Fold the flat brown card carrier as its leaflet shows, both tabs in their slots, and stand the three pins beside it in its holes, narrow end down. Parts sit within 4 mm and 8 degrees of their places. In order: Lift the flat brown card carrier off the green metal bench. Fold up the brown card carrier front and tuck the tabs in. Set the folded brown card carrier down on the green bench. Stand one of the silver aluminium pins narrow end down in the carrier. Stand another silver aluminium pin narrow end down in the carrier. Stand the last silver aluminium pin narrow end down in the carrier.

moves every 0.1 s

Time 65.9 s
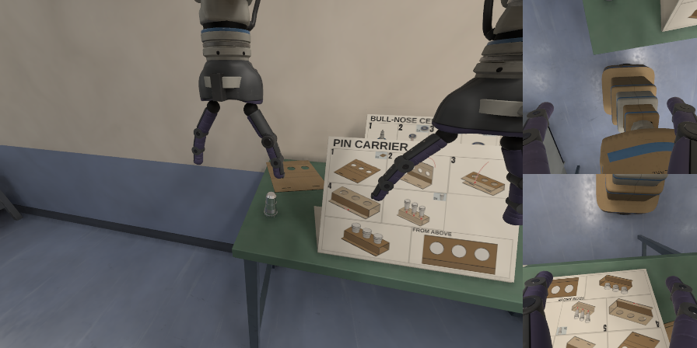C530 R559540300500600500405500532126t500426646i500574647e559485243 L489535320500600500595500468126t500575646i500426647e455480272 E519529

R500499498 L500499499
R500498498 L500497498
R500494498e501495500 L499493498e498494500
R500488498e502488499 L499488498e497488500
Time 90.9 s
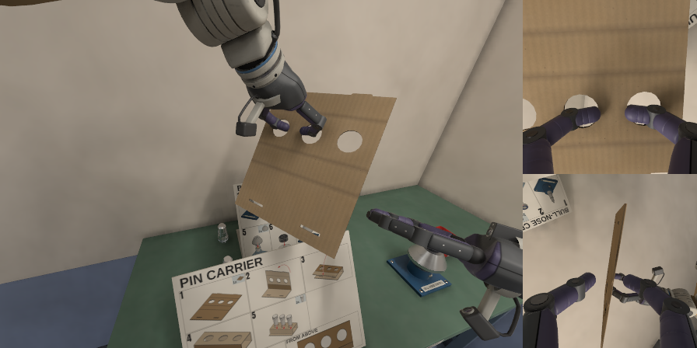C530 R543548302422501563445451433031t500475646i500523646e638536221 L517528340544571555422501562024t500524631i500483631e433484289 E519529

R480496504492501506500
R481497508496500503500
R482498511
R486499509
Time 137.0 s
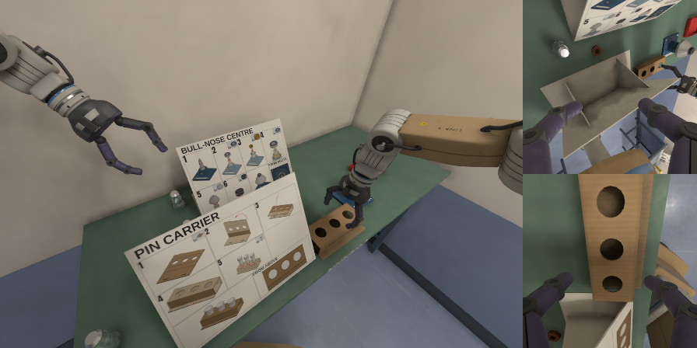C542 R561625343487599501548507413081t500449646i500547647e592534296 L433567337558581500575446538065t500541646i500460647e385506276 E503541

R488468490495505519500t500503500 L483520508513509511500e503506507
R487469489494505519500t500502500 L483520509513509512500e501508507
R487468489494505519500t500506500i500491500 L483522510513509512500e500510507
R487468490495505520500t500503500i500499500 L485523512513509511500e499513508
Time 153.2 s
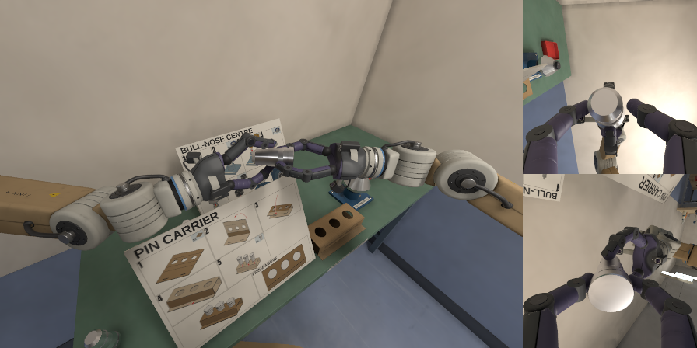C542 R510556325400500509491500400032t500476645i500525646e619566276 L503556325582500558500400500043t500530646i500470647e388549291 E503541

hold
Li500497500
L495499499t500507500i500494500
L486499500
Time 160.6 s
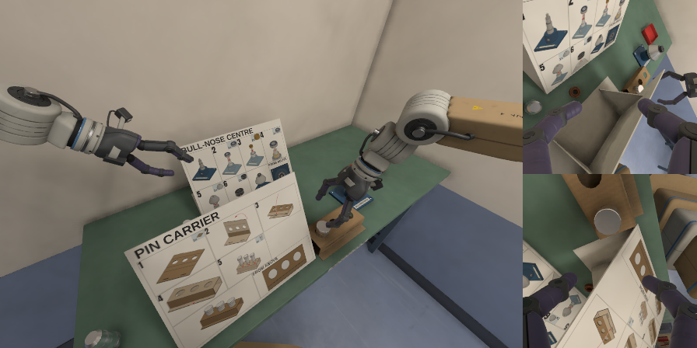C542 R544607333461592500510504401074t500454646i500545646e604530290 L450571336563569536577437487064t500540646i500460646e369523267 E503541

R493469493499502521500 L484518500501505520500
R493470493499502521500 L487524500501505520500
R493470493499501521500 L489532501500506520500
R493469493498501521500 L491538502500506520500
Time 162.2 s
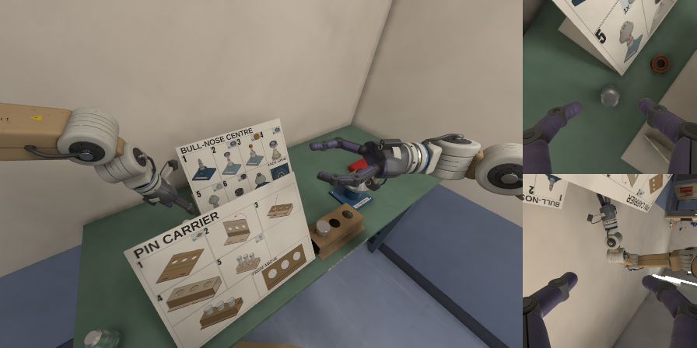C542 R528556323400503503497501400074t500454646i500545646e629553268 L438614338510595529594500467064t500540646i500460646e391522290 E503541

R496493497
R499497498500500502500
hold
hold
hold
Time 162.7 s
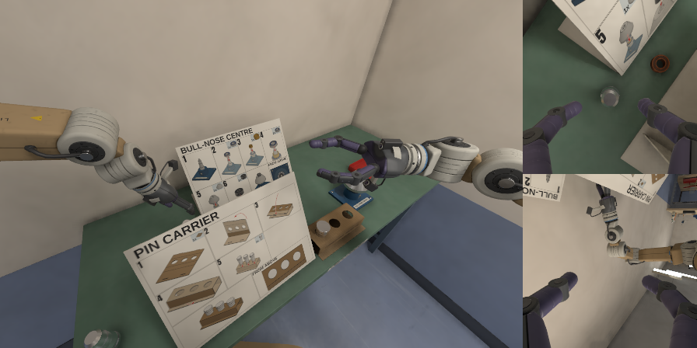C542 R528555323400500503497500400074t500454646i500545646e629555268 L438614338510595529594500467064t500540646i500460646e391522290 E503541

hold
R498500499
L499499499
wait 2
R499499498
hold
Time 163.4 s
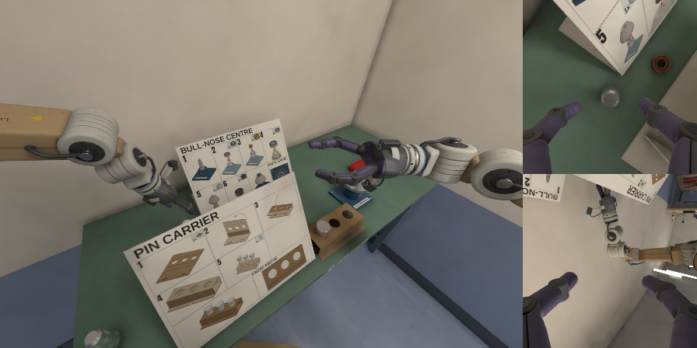C542 R527555323400500503497500400074t500454646i500545646e629555268 L438614338510595529594500467064t500540646i500460646e391522290 E503541

L499502498t500497500i500504500
L499509498t500488499i500517498
L499519498t500496500i500506500
L499531498t500486498i500519497
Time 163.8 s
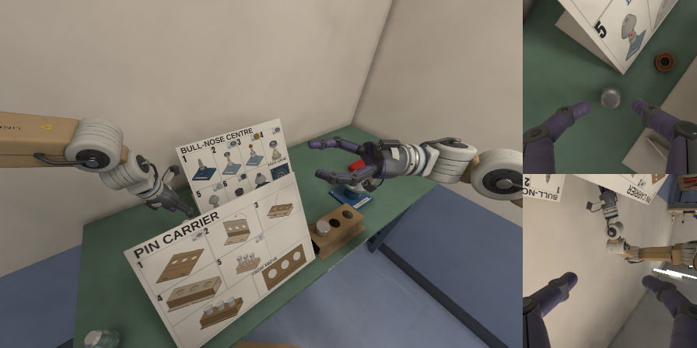C542 R527555323400500503497500400074t500454646i500545646e629555268 L437619338510595529594500467047t500533645i500470645e391525291 E503541

L500536497t500504501i500494501e501529507
L500536498501500500500
L499533498
L499530498
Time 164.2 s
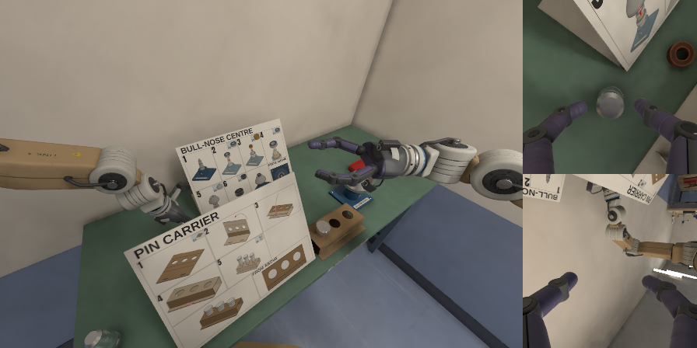C542 R527555323400500503497500400074t500454646i500545646e629555268 L437635338510595529594500467054t500536646i500465646e392536293 E503541

L499523498
L500515499
L500508499
hold
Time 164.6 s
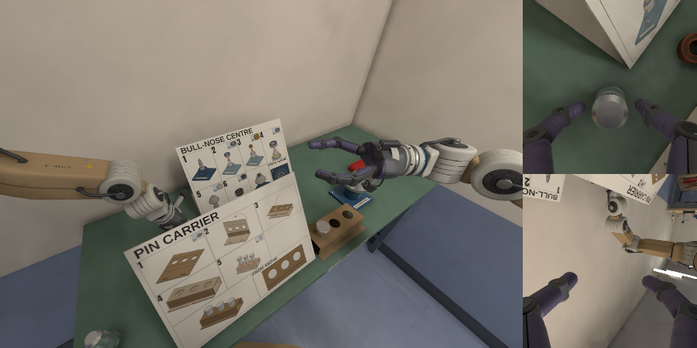C542 R527555323400500503497500400074t500454646i500545646e629555268 L437641338510595529594500467056t500536646i500464646e393541294 E503541

hold
hold
Lt500495500i500505500
hold
L500499499t500495500
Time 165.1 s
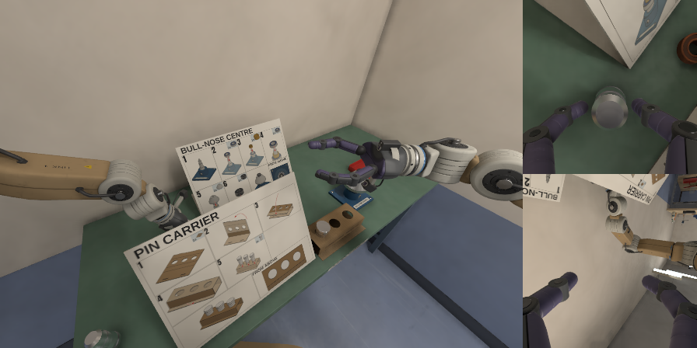C542 R527555323400500503497500400074t500454646i500545646e629555268 L437641338510595529594500467048t500532646i500468646e392541294 E503541

Lt500495500i500505500
Lt500495500
Lt500494500i500504500
Lt500494500i500504500
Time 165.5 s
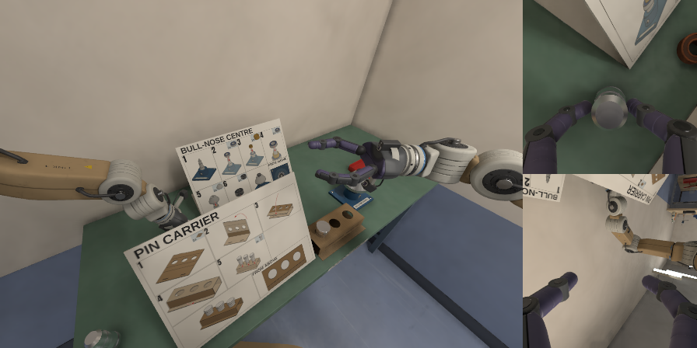C542 R527555323400500503497500400074t500454646i500545646e629555268 L437641338510595529594500467039t500527646i500472646e392541294 E503541

Lt500494500i500504500
Lt500499500i500504501
Lt500499499i500500501
Lt500489496i500515495
Lt500478492i500529488
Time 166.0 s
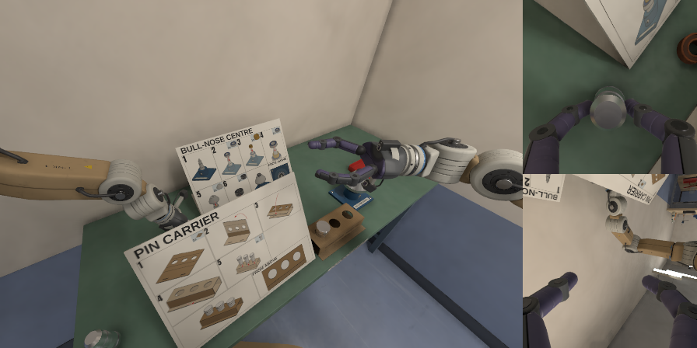C542 R527555323400500503497500400074t500454646i500545646e629555268 L437641338510595529594500467031t500523646i500476646e392541294 E503541

Lt500472488i500538481
hold
Li500538481
Lt500474488
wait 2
L499493499
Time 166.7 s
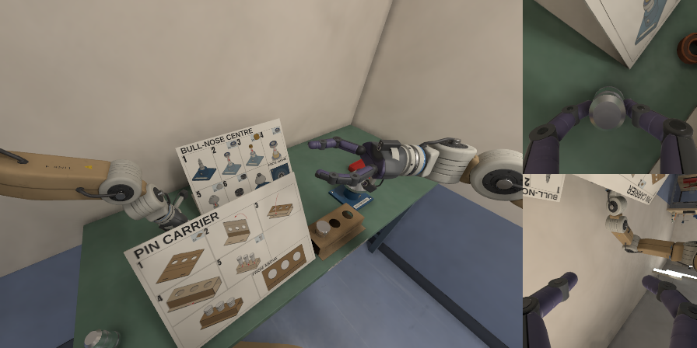C542 R527555323400500503497500400074t500454646i500545646e629555268 L437641338510595529594500467029t500521646i500476646e392541294 E503541

L499485499
L500474499
L500464498500499499500
L500455498499499497500
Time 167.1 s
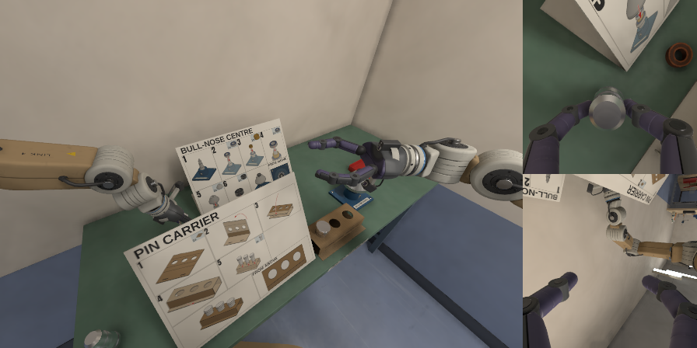C542 R527555323400500503497500400074t500454646i500545646e629555268 L437630337511595530595499468029t500521646i500476646e390536292 E503541

L500450498498499494500
L500445498498499492500
L500442498498499490500
L501442498498498489500e486477481
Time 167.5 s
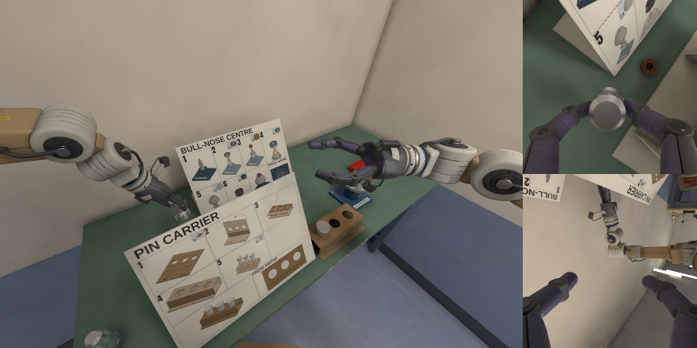C542 R527555323400500503497500400074t500454646i500545646e629555268 L437610337520594528594489469029t500521645i500476646e383526285 E503541

L502445498497498488500
L504448498497498487500
L506455497497498485500
L508461497496498483500
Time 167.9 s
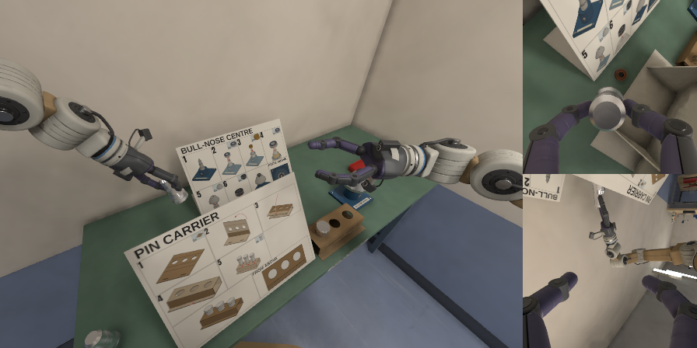C542 R527556323400500503497500400074t500454646i500545646e629555268 L440588336539588525591467473029t500521645i500476646e377520277 E503541

L509466498496498482500
L510468498496497481500
L511470497496497480500
L512470497496497480500
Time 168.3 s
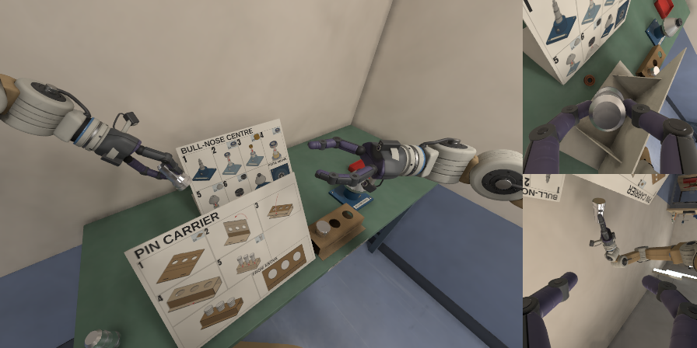C542 R527556323400500503497500400074t500454646i500545646e629555268 L444577336558578523581446478029t500521645i500476646e373523272 E503541

L512470497496497480500
L515473496497497480500
L519476494497497480500
L525480492496497480500
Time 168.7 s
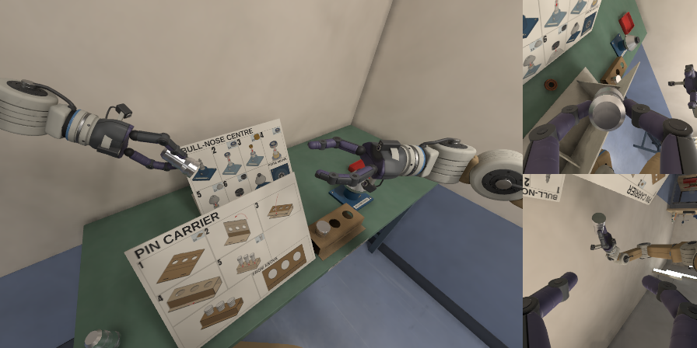C542 R527556323400500503497500400074t500454646i500545646e629555268 L451565335577559523563424485029t500521645i500476646e369528268 E503541

L531483491496498480500
L538487489496497479500
L544490487497497479500e501515505
L547493486497497479500
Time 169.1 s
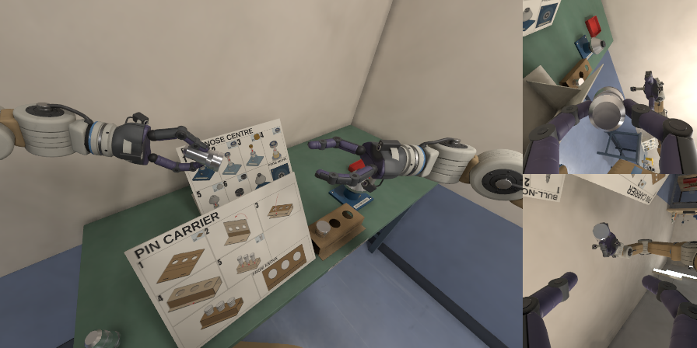C542 R527555323400500503497500400074t500454646i500545646e629555268 L469559331591534524536407492029t500521645i500476646e368534268 E503541

L548494486497497480500
L550494485496497479500t500475489i500539480
L550494485496497480500
L547495487497497483500
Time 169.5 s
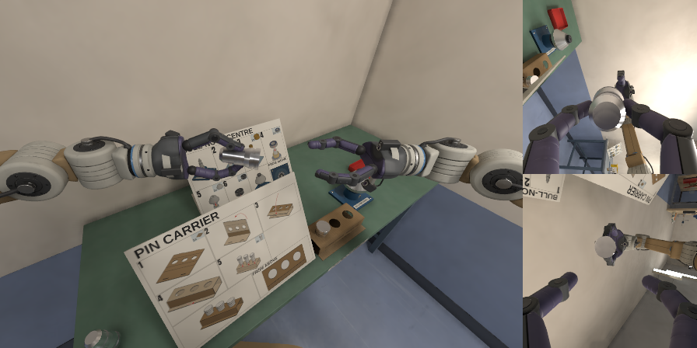C542 R527555323400500503497500400074t500454646i500545646e629555268 L489557326596509526509400499029t500521645i500476646e373542276 E503541

L543496489498498487500
L535498492499499492500e523513523
L526499495
L513499497
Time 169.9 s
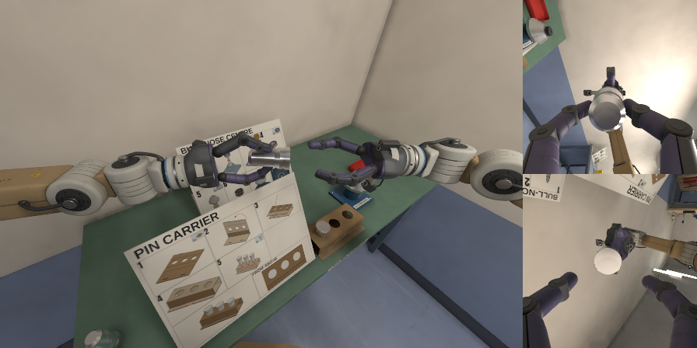C542 R527556323400500503497500400074t500454646i500545646e629555268 L501556324596500528500400500029t500521645i500476646e381548285 E503541

hold
hold
hold
R492499500t500505500i500495500
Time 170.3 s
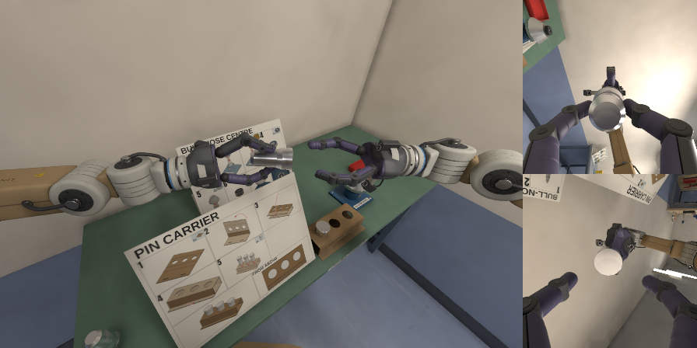C542 R527556323400500503497500400074t500455646i500545646e629555268 L503556324596500528500400500029t500521645i500476646e382548286 E503541

R485500501
R476501501500501500500t500505500i500495500
R471501501t500505500i500495500
R470500500t500507499i500490499
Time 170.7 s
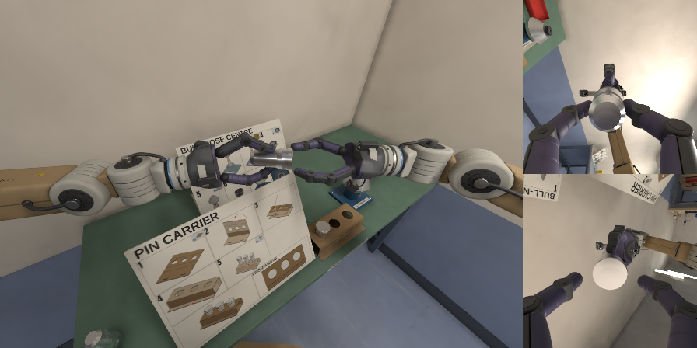C542 R517556324400500504496500400061t500461646i500539646e625557273 L503556324596500528500400500029t500521645i500476646e382548286 E503541

R474499499t500502500i500497500
R481499499t500508499i500488498
R488499499t500498501i500502501
hold
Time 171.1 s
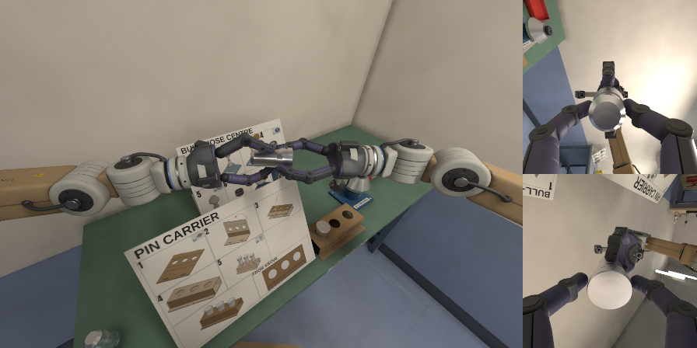C542 R510556324400500504496500400051t500465646i500533646e620558277 L503556324596500528500400500029t500521645i500476646e382548286 E503541

hold
R500498498
Rt500505500i500495500
hold
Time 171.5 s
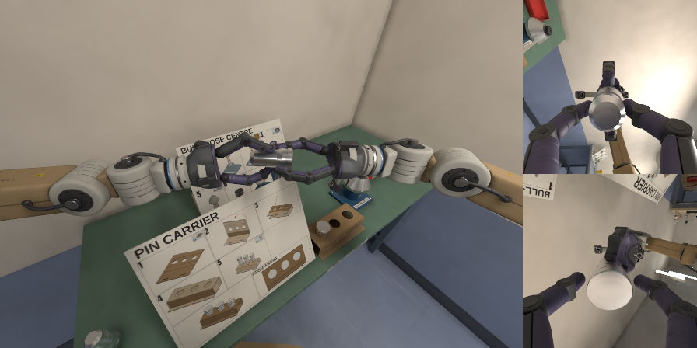C542 R510556324400500504496500400056t500463646i500536647e620558278 L503556324596500528500400500029t500521645i500476646e382548286 E503541

R500499499t500505500
Rt500505500i500495500
Rt500506500i500495500
Rt500506500i500495500
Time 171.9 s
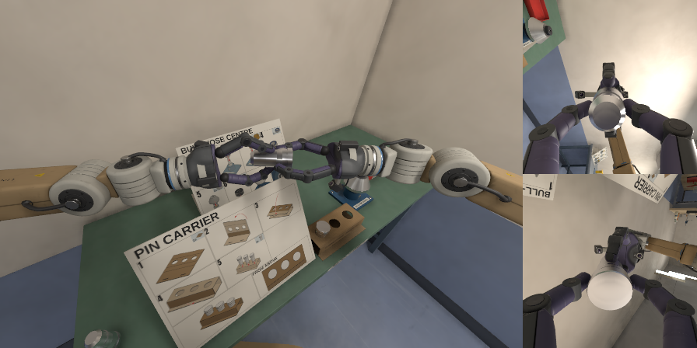C542 R510556324400500504496500400042t500471646i500529647e620558278 L503556324596500528500400500029t500521645i500476646e382548286 E503541

Rt500506500i500495500
Rt500506500i500495500
Rt500502499i500498499
Rt500511496i500483495
Rt500521492i500469487
Rt500527488i500461481
hold
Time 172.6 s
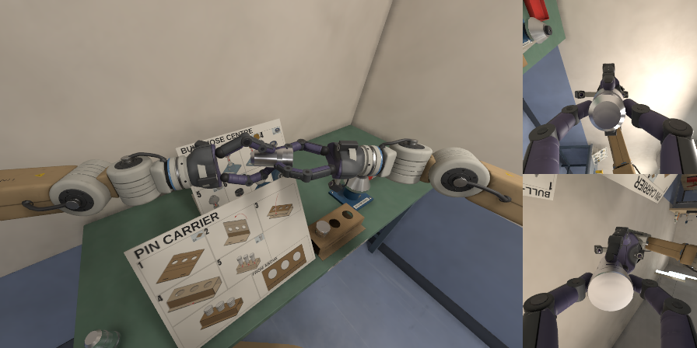C542 R509556324400500504496500400032t500476646i500524646e620558278 L503556324596500527500400500029t500521645i500476646e382548286 E503541

Rt500527488i500462481
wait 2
Lt500487496i500522492
Lt500501500i500501500
Lt500502500i500498500
Lt500504500i500496500
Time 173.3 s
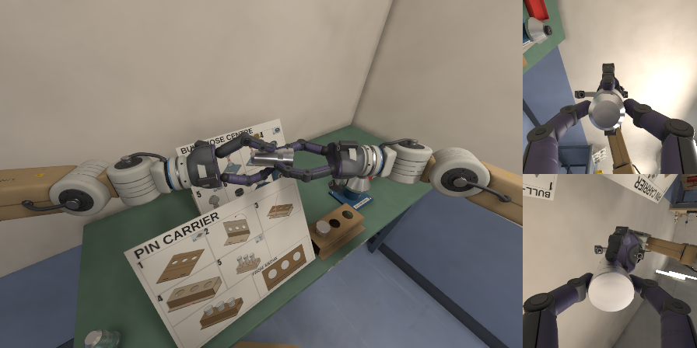C542 R510557324400500504496500400031t500477645i500524646e620558278 L503556324596500527500400500033t500523646i500473647e382548286 E503541

Lt500512500i500491500
Li500491500
Li500494500
Li500499500
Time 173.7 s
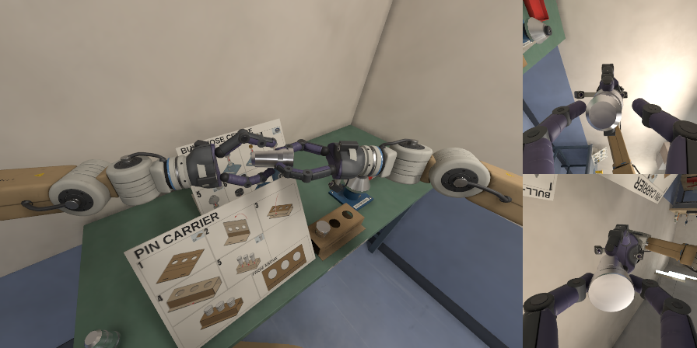C542 R510557324400500504496500400031t500477645i500524646e620558278 L503556324596500528500400500053t500534646i500465647e382548286 E503541

L495499499t500507500i500495500
L487499499
L475499502
L463499506
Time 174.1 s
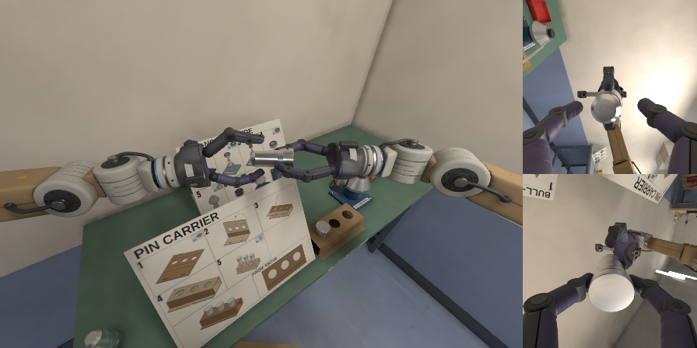C542 R510557324400500504496500400031t500477645i500524646e620558278 L495556325596500528500400500064t500540646i500460647e378548282 E503541

R501500499500500499500 L458499512
R505502501500500496500 L460499519
R511507503500499492500 L469499519
R518513506500499487500 L479499514
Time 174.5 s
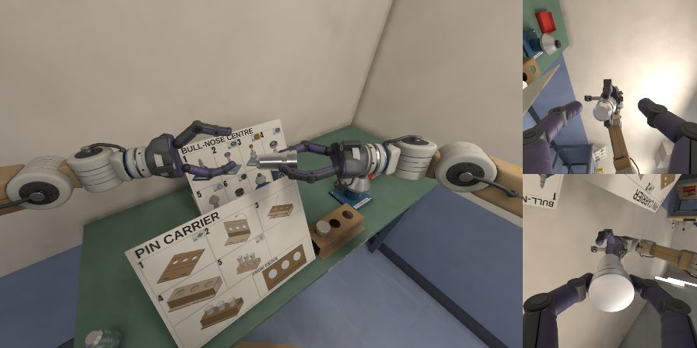C542 R512559325400506504496500400031t500477645i500524646e621556278 L481556331596500528500400500064t500541646i500460647e371547274 E503541

R523517507501498483500 L488498508
R525518507501498481500
R526519508501498481500
R525519508501499481500
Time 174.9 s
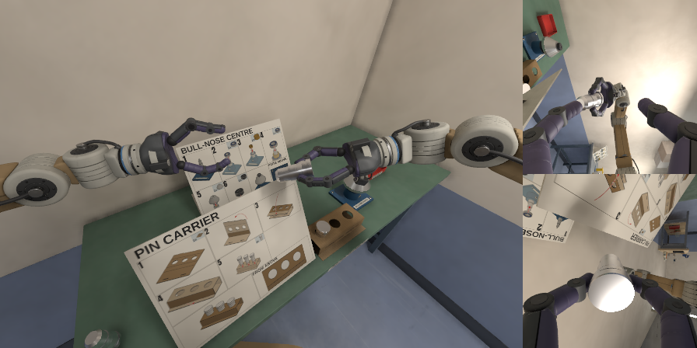C542 R523569329406534501500503400031t500477645i500524646e622546278 L478556333596500528500400500064t500541646i500460647e370547273 E503541

R524519508501499480500
R524519508501498480500
R524520508500498480500
R524520508500498480500 L500499499
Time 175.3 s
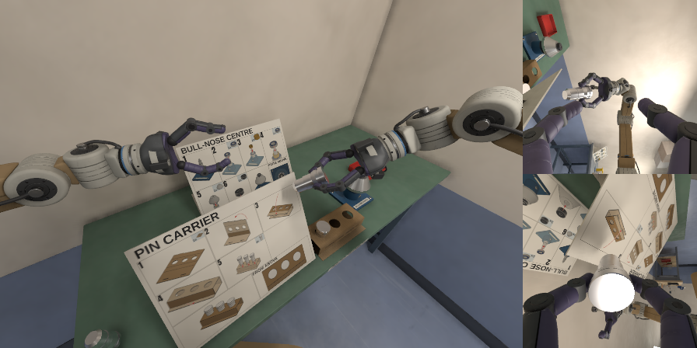C542 R534578333419558499503503400031t500477645i500524646e619537281 L478556333596500528500400500064t500541646i500460647e370547273 E503541

R524520508501498479500
R524519508501498480500e481475511
R523519508501499480500
R524520508501499480500
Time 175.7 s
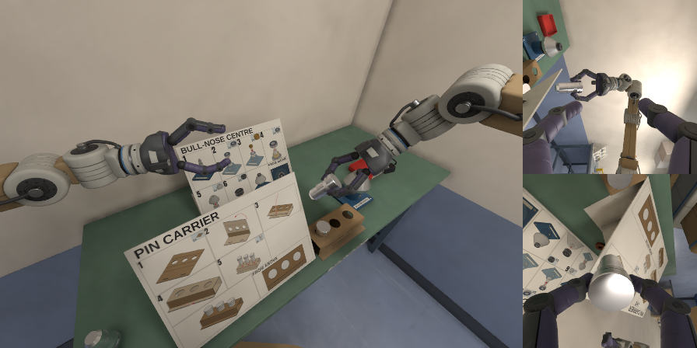C542 R544588337438579499506503400031t500477645i500524646e612527285 L478556333596500528500400500064t500541646i500460647e370547273 E503541

R524521508501498480500
R523521508501498480500
R523521508501498480500
R523521507501499480500
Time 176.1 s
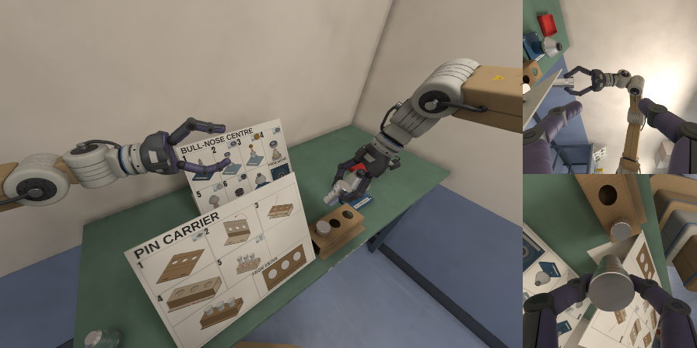C542 R555597341462593498510502400031t500477645i500524646e602522289 L478556333596500528500400500064t500541646i500460647e370547273 E503541

R520523506502499480500
R516526505502498480500
R512529503501498480500
R508533502501498481500
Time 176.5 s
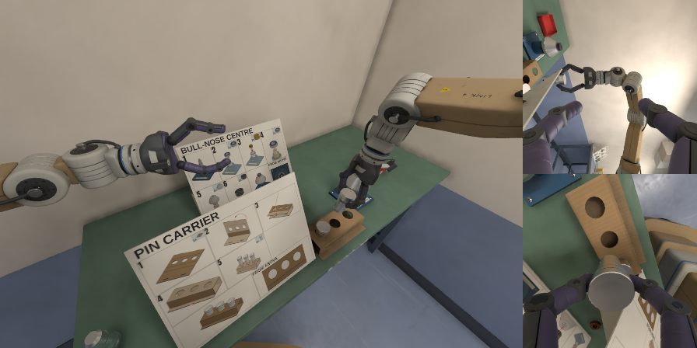C542 R562609344489599499512501401031t500477645i500524646e591522294 L478556333596500528500400500064t500541646i500460647e370547273 E503541

R504531500501499485500
R502529499500500491500
R500519498
hold
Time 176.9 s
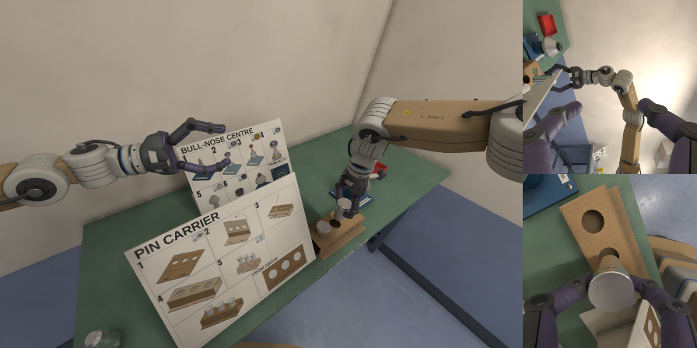C542 R563619344500600499513499401031t500477645i500524646e584528297 L478556333596500528500400500064t500541646i500460647e371547272 E503541

R501501497501499500500
hold
hold
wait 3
R501497498 L502499498
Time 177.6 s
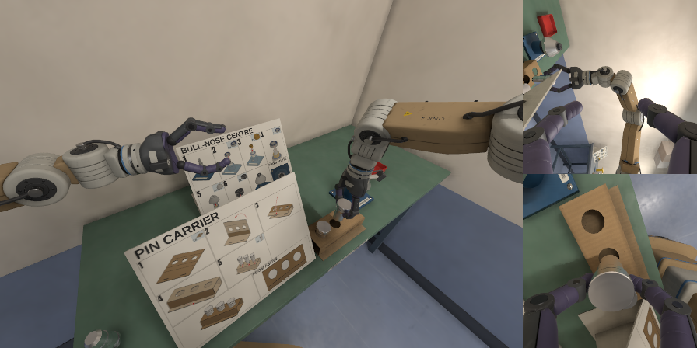C542 R563620344500600500514500401031t500477645i500524646e584529297 L478556333596500528500400500064t500541646i500460647e371547273 E503541

hold
L502498498
hold
hold
R501504498
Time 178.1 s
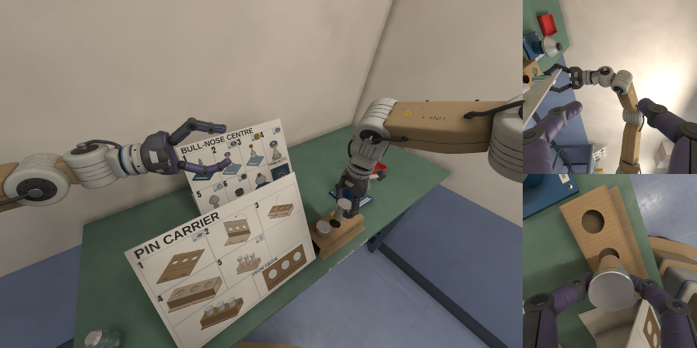C542 R563619344500600500514500401031t500477645i500524646e584528297 L478556333596500528500400500064t500541646i500460647e371547273 E503541

R500511498
R499518498
R499522498
R500524498
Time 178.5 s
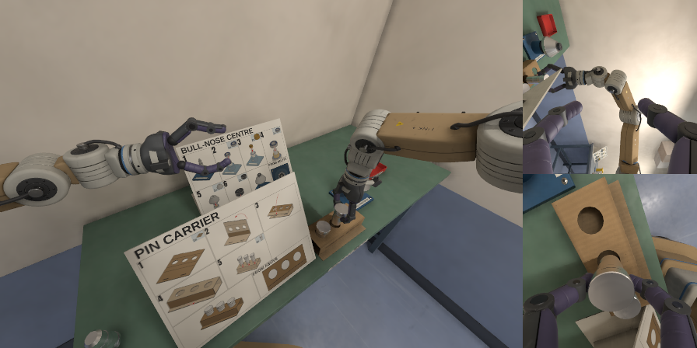C542 R563627344500600500514500401031t500477645i500524646e583533298 L478556333596500528500400500064t500541646i500460647e371547273 E503541

R501523498
R501520498
R501516498
R501510498
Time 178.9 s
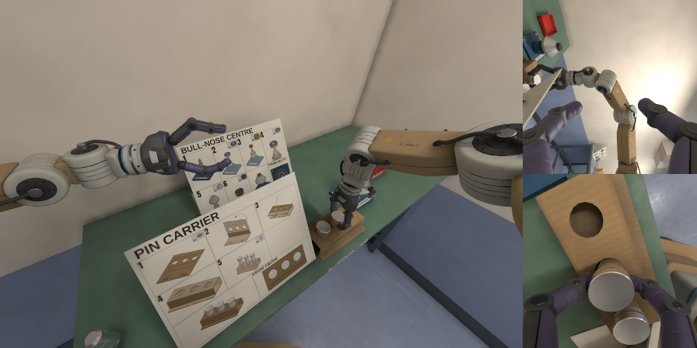C542 R563636344500600500514500401031t500477645i500524646e581540298 L478556333596500528500400500064t500541646i500460647e371547273 E503541

R500506498
R500502498
hold
R501500498
hold
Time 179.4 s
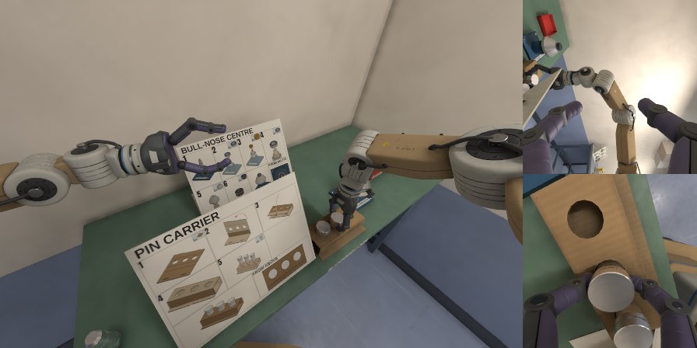C542 R563638345500600500514500401031t500477645i500524646e581541299 L478556333596500528500400500064t500541646i500460647e371547273 E503541

Rt500520493i500470487 L501499499
Rt500507498i500489497 L499499499500499503500
Rt500499500i500501500 L497500499501498506500e499491499
Rt500497500i500503500 L493500499501498511500
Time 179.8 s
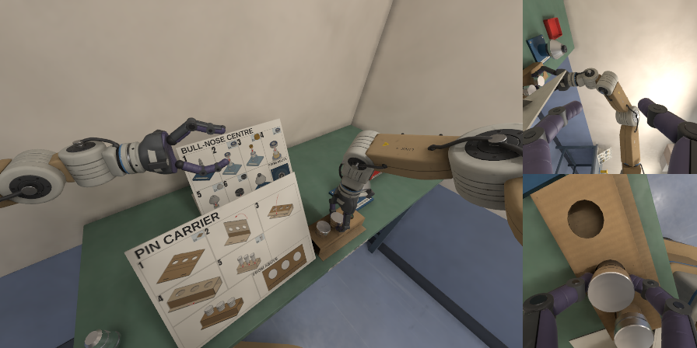C542 R563638345500600500514500401033t500476645i500525646e581541299 L478556333596503529504400500064t500541646i500460647e370545272 E503541

Rt500495500i500504500 L490500499501497515500
Rt500486500i500513500 L487500499502495518500
R501497498t500492500i500508500 L486500499502495519500
R501487498t500485500i500518500 L486500499502495520500
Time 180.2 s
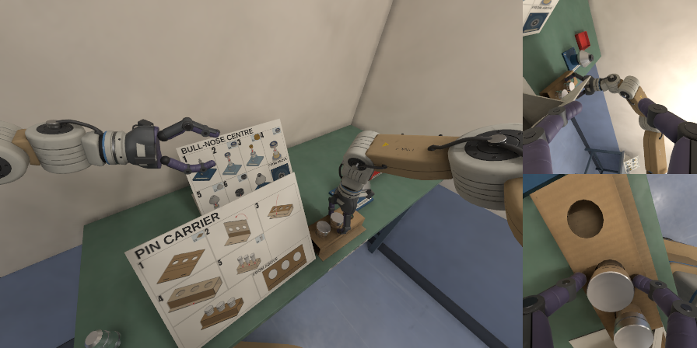C542 R563638345500600500514500401054t500464646i500535646e581541299 L471558334589528536530405498064t500541646i500460647e368538269 E503541

R501476498500500501500i500512500 L488501499502496520500
R499466496500500504500i500509500 L488501500502496520500
R495462493500501508500 L487501500501495520500
R492468490499501513500 L488501499501495519500
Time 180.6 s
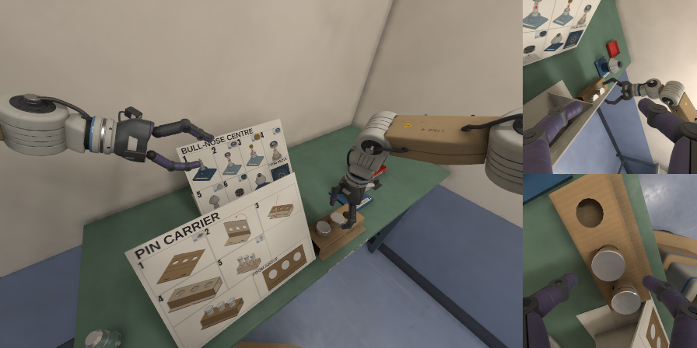C542 R561624343493600501513502401074t500455646i500546646e587533297 L465560334576550542555416499064t500541646i500460647e369531268 E503541

R489475488499501518500 L488501499502495519500e510476506
R488480487499502521500 L488501500502495520500
R487480487499502521500 L488501500502495520500
R487480487498501521500 L488501499501496520500
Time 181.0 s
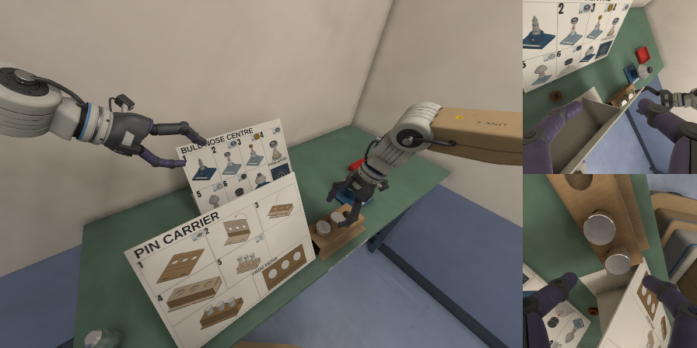C542 R555616339469595500510503401074t500455646i500546646e602531292 L459561335560565547573432501064t500541646i500460647e372521271 E503541

R487481487498501521500 L488502500501495520500
R486481487499502521500 L488502500501495519500
R486481486499502521500 L488503499502495519500
R486480486499502521500 L488503499502495520500
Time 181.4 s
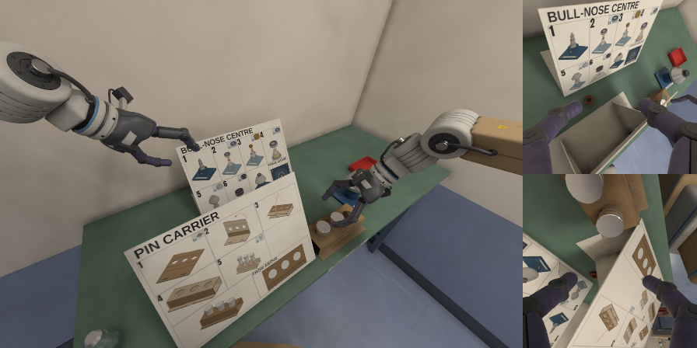C542 R548608334440580499506504400074t500455646i500546646e613535285 L453563335534578553590456506064t500541646i500460647e379511274 E503541

R486481487499502522500 L488502500502495520500e528473510
R486481487499502522500 L488503500502495520500e531470507
R486482487499501521500 L488503499502495519500e533468503
R485482487499501521500 L487503499501495519500e535470501
